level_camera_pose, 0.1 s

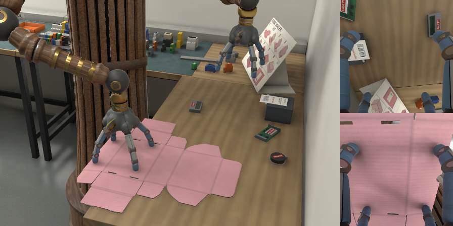R -150 845 1218, 5 100 -2, -45 4 89, 195, tips 0 -112 178, 109 2 179, 1 110 179, -112 1 178. L 324 649 1613, 0 100 0, -94 0 -35, 195, tips 0 110 179, 110 0 179, 0 -110 179, -110 0 179. Base. Camera 1707, 1 49 87, 100 -2 0
R462711554505600498455504589195t500500500i500500500m500500500r500500500 L581662653500600500406500465195t500500500i500500500m500500500r500500500 B500500500

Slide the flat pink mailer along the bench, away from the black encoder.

R462708555501600500455500589188t500511503i499499500m499498500r513502504
